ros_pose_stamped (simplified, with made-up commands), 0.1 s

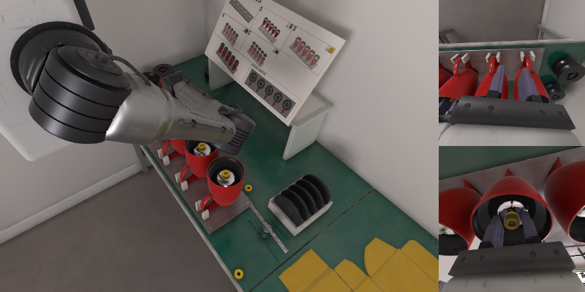R 332 102 949, 0 0 -100, -1 -100 0, 36. L 169 330 1000, 0 0 -100, 23 97 0, 28. Base. Camera 22 -568 1691, 37 51 -78, 81 -59 0
right_pose: {position: {x: 0.3319, y: 0.1025, z: 0.9490}, orientation: {x: 1.000, y: -0.005, z: 0.000, w: 0.001}}
right_gripper: {position: 0.0360}
left_pose: {position: {x: 0.1694, y: 0.3304, z: 0.9996}, orientation: {x: -0.116, y: -0.993, z: 0.000, w: 0.000}}
left_gripper: {position: 0.0282}
base: {forward: 0.0000, left: 0.0000, turn_left: 0.000}

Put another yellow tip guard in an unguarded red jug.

right_pose: {position: {x: 0.3314, y: 0.1010, z: 0.9610}, orientation: {x: 1.000, y: -0.005, z: 0.000, w: 0.001}}
left_pose: {position: {x: 0.1695, y: 0.3302, z: 0.9999}, orientation: {x: -0.116, y: -0.993, z: 0.000, w: 0.000}}
